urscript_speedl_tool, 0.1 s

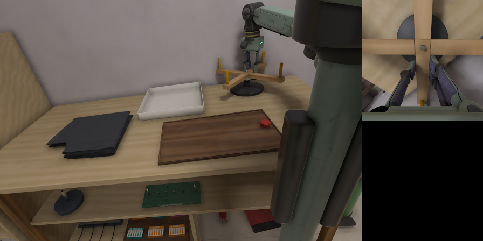R 296 323 951, 0 100 0, -69 0 72, 29. Base. Camera 417, -8 51 86, 99 15 0

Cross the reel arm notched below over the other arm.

speedl(in_tool([0.000, 0.000, 0.000, 0.00, -0.02, -0.09]), a=5)
rq_move(161)
set_base([0.000, 0.000, 0.00])
